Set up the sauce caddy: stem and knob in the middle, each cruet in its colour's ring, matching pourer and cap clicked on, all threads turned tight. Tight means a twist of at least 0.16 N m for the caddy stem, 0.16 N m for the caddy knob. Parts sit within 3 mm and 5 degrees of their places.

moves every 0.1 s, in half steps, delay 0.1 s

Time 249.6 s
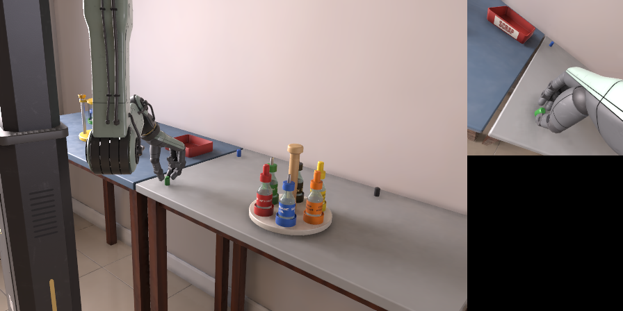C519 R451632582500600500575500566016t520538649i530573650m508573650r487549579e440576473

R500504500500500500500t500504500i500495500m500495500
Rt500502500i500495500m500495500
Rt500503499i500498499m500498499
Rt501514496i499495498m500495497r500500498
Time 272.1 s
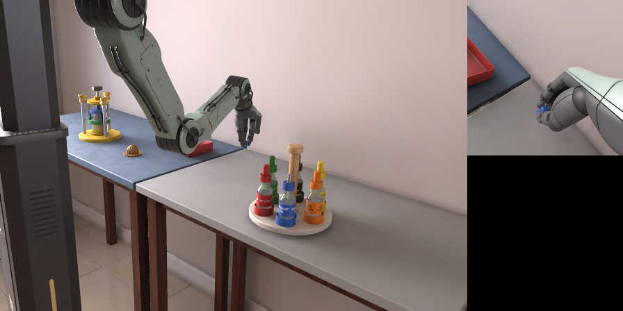C519 R515619643502600505542495590004t520543648i531566649m508567649r487550568e465586541

R542446396500520500500r500502499
R546448394498520500500
R548452393498518500500
R548454393498516502500
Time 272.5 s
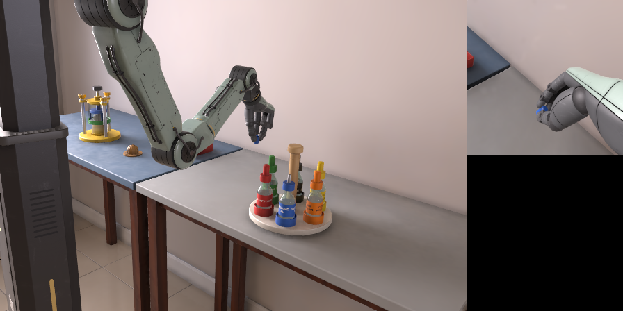C519 R525607621503600506556493583004t520543648i531566649m508567649r487552567e465592529

R550458393498516502500
R554462391498514500500
R554464391496512500500
R554464391496512502500
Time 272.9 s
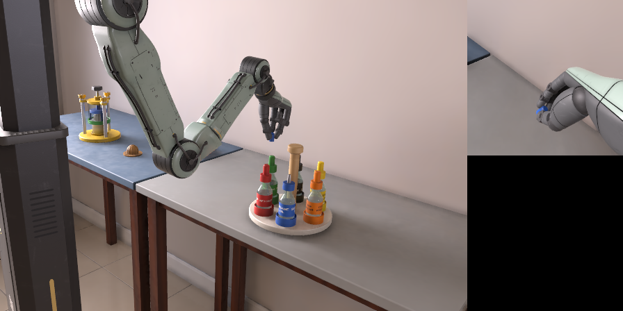C519 R536598597504600506564493576004t520543648i531566649m508567649r487552567e467594521

R556468392498512502500
R557470390498510500500
R555474387498510500500
R553476387498512500500
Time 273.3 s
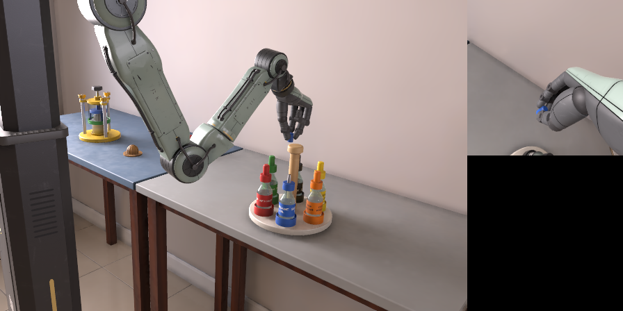C519 R548591573504600505570494571004t520543648i531566649m508567649r487552567e473594514

R549478385498512500500
R543480382498514500500
R533486381498518500500
R517492381498522502500
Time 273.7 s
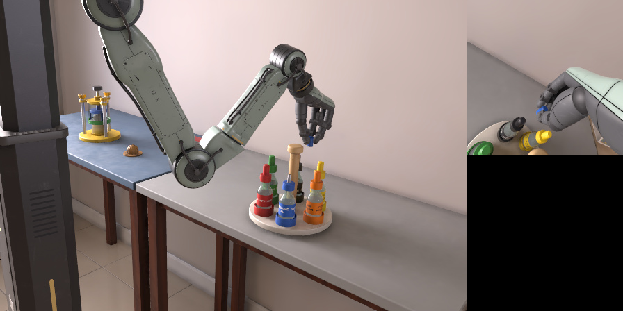C519 R558587547505600505577494563004t520543648i531566649m508567649r487552567e478593505

R492498388498528502500
R465506398498534500500
R439516415498538500500
R417526432498542500500
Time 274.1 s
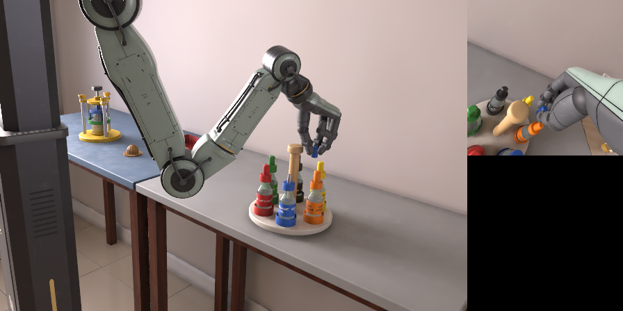C519 R556587525505600504588494547004t520543648i531566649m508567649r487552567e473596497

R421528453498536500500
R443524474498524502500
R469518489498514502500
R490510497
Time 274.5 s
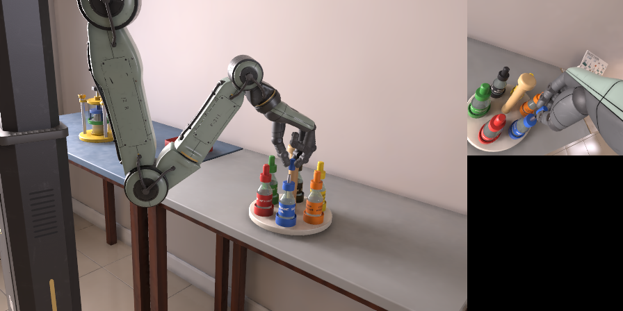C519 R540592514506600502597494524004t520543648i531566649m508567649r487552567e453601494

hold
hold
hold
R498506502502500500500
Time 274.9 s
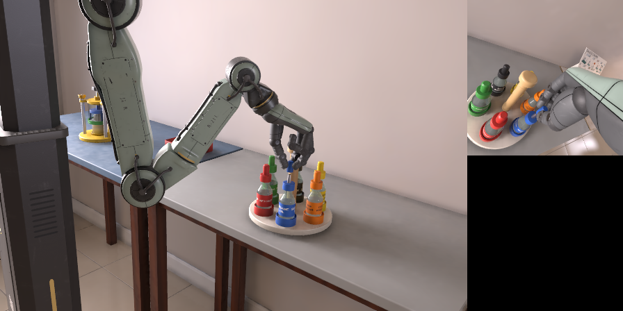C519 R539593514506600502598494521004t520543648i531566649m508567649r487552567e451602494

R498516502504500500500
R500528500
R500534500502500498500
R500538500
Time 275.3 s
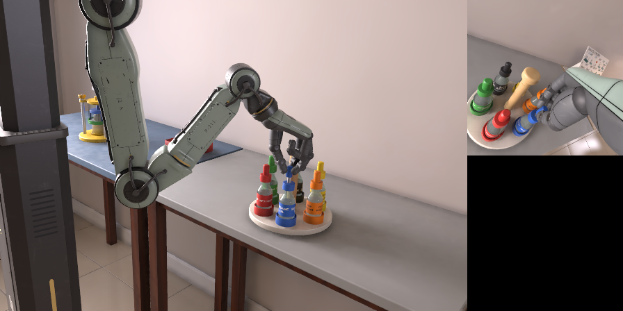C519 R539597514506600504598494521004t520543648i531566649m508567649r487552567e448602493

R500538500
R498534500
R498544500
R500544500
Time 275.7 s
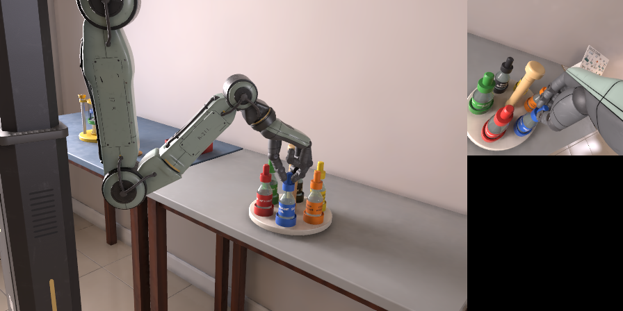C519 R539602514508600504597491521004t520543648i531566649m508567649r487552567e441602492

hold
R498522502
R500508502
R500492500
